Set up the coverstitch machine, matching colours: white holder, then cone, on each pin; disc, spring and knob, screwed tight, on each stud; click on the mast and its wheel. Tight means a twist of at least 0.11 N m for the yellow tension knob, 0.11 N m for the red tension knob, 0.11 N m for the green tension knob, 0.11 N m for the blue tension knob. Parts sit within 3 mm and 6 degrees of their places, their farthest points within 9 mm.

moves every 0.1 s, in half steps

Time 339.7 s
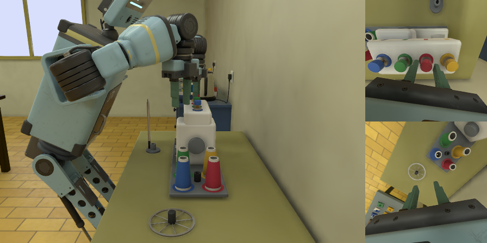C516 R498547466500600500564500577039e440522423 L516563572501600501514499599037e494517646

L500500500500402500500
L498500501500400500500
L498500501500400500500e497484499
L500500500500400500500
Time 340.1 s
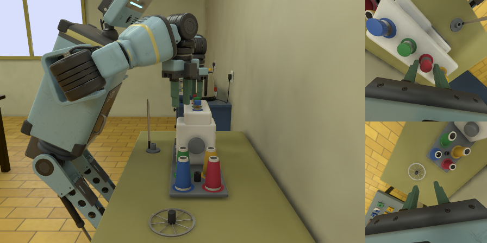C516 R498547466500600500564500577039e440522423 L516563572501600501443500582037e494515646

L502498499499400498500
L500500500500400500500
L500500500500400500500
L500500500500400500500e496482501
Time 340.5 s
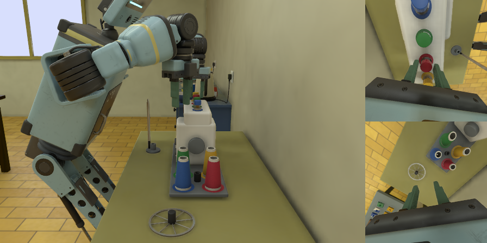C516 R498547466500600500564500577039e440522423 L516563572501600501405500531037e493513646

L500500500500400500500
L500500500500424500500
L500500500499464498500
hold
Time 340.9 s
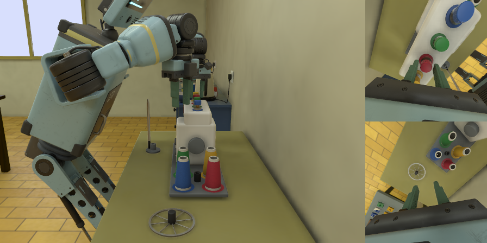C516 R498547466500600500564500577039e440522423 L516563572501600500405501469037e493510646

hold
L500500500500500500462
hold
hold
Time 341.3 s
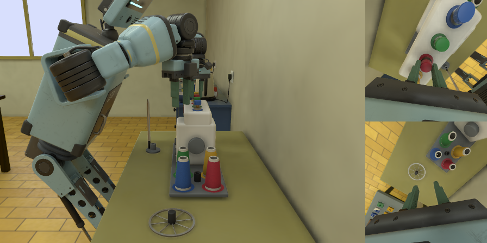C516 R498547466500600500564500577039e440522423 L516563572501600500405501468027e493510646

hold
L500500500500520500500
L500500500500556500500
L500500500501580502500
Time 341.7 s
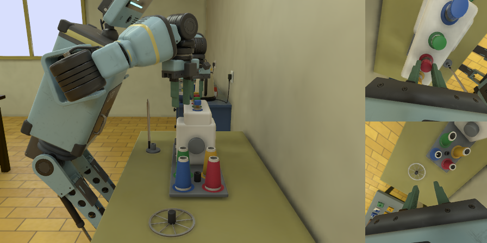C516 R498547466500600500564500577039e440522423 L516563572501600500401501487026e493511646

L500500500501586502500
L500500500500588500500
L500500500500588500500e502508499
L500500500501568502500
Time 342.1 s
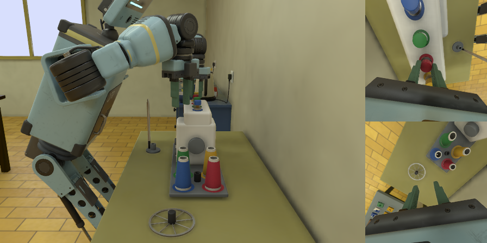C516 R498547466500600500564500577039e440522423 L516563572501600500413501549026e493514646

L500500500501536502500
hold
hold
R494500519500500500496 L500500500500502500511
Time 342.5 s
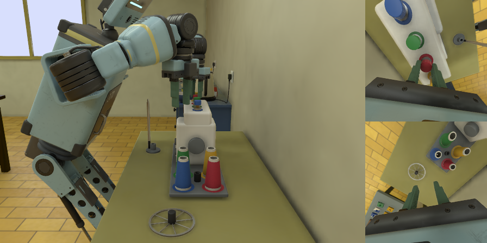C516 R498547466500600500564500577039e440522423 L516563572501600500421500561026e494514646

R488500543500502500500 L500496500
R481500569e524484513 L501480502
R474500586500502500500 L500464506500504500500
R470500597500504500500 L494456530500508500500
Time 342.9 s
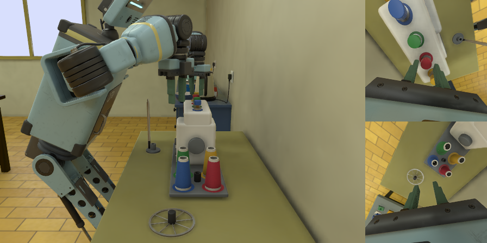C516 R494548479500600499565500576035e445519425 L516559573501600500422501563037e493512647

R469502605 L489458557500514500500
R469500607503502501500 L485466580500518500500
R467500608503504501500e563470543 L483476594500520500500e469494584
R467502608e569464554 L482484601501522502500e460498587
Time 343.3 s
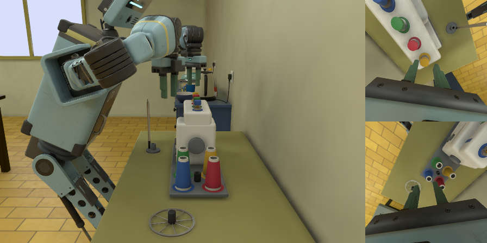C516 R487548502500600500567500574035e458514433 L513551589501600500431501572037e488510661

R467502608500504500500e572464561 L480488601501520502500
R469502607e571462572 L480490601500520500500
R467502606502504499500 L480492601500520500500
R467502606502504499500 L482492601500520500500
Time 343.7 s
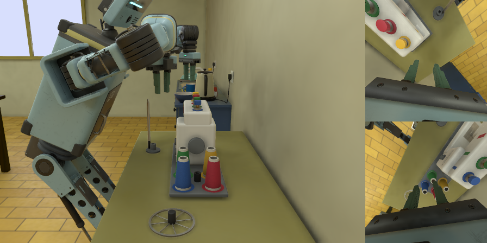C516 R479548525500600500569500572035e474506449 L508549611501600499443501582037e477512680

R469504605501504502500 L482496601503520501500
R469502607e551464605 L480496601503522501500
R469504607502504499500e540464609 L482498601501522502500
R467506608502504499500e533470613 L480496601500520500500
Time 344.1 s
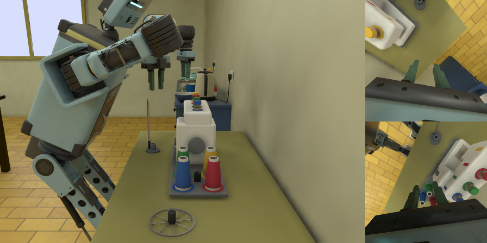C516 R472549548500600500571500570035e485499472 L504548633500600500457500590037e463516694

R467506608502504499500e528480616 L480494601500520500500
R469508605e517482615 L481496599501520502500
R470512605502502499500e508486614 L483498592501520502500
R472518602502504499500e500490611 L486496578502516499500
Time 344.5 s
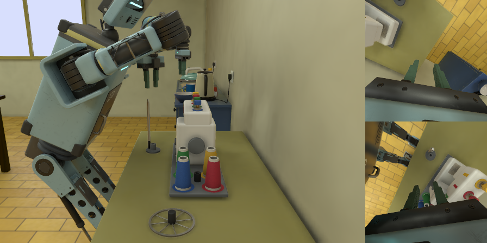C516 R464551572500600500573500569035e489494498 L500547654500600499471500596037e447520704

R472522598 L489496564502512499500
R476530579500502500500 L493500543500510500500
R485538557 L495502527500506500500
R493536528503502501500
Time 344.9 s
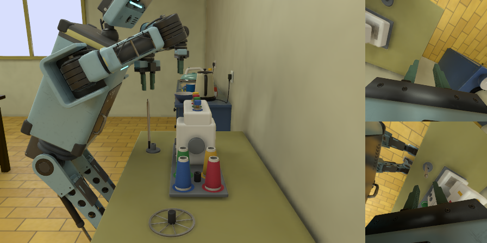C516 R459557588500600499574501567035e488496518 L498547665500600499478501598037e440522707

R498530507 L501500502
R501516497
hold
R500500500
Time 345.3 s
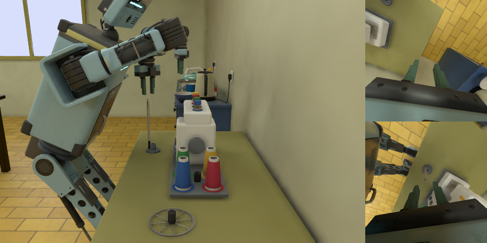C516 R459562590499600500575500566035e489498519 L498547665500600500478500598037e439522707

hold
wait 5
L500502500
hold
hold
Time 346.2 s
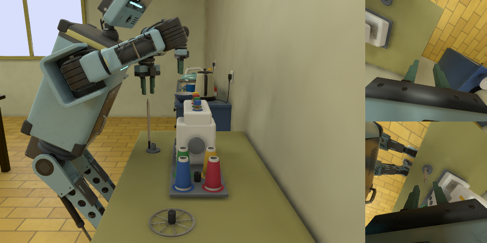C516 R459562590499600500575500566035e489498519 L498547665500600500478500598037e439522707

hold
R497522499
R497546497
R497566499e507526512
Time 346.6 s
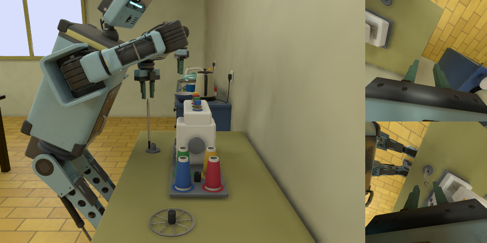C516 R458568590499600500575500566035e490500519 L498547665500600500478500598037e439522707

R499578498e507530514
R499580498500498500500e506532517
R500570500e507530512
R500552500e505524509
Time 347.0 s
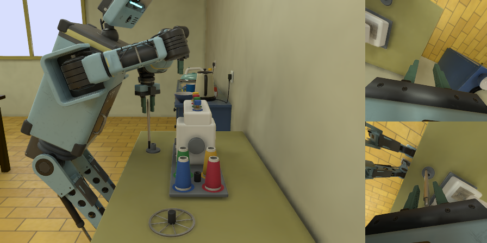C516 R458585590499600500574500567035e491507522 L498547666500600500478500598037e439522707

R499532498e503520508
R499516498
hold
hold
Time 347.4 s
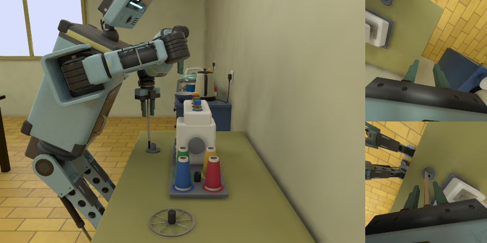C516 R458588590499600500574500567035e492509523 L498547665500600500478500598037e440522707

hold
R501500502500500500466
hold
hold
hold
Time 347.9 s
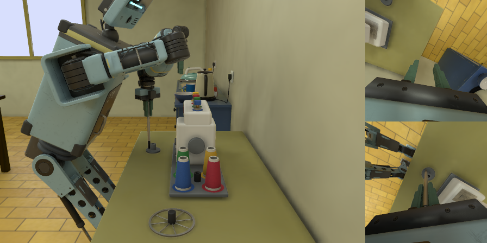C516 R458588590499600500574500567011e492509523 L498547665500600500478500598037e440522707

hold
hold
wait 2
R500480500
R499458498
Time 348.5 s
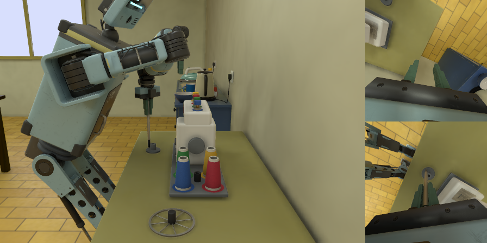C516 R458585590499600500574500567011e492509523 L498547666500600500478500598037e440522707

R504438488500496500500
R510430475500492500500
R522434449500488500500
R530448425500484500500
